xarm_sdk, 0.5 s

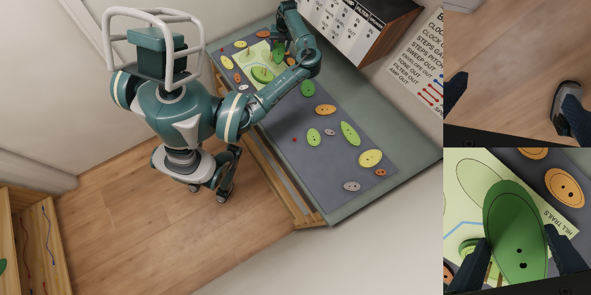R 577 -251 934, 2 1 -100, 22 -98 -1, 62. L 153 362 340, 0 1 -100, 0 -100 -1, 110. Base. Camera -309 -364 1773, 33 21 -92, 36 -93 -8
right.set_servo_cartesian([576.7, -250.7, 933.8, -179.7, -1.5, 12.6])
right.set_gripper_position(480)
left.set_servo_cartesian([152.9, 362.4, 339.7, -179.6, -0.2, 0.0])
left.set_gripper_position(850)
base.move(0.0, 0.0, 0.0)

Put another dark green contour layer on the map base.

right.set_servo_cartesian([614.3, -201.5, 912.3, -179.9, -2.1, 43.5])
right.set_gripper_position(394)
left.set_servo_cartesian([152.9, 362.4, 339.6, -179.6, -0.2, 0.0])
base.move(-0.1, -0.1, 0.0)
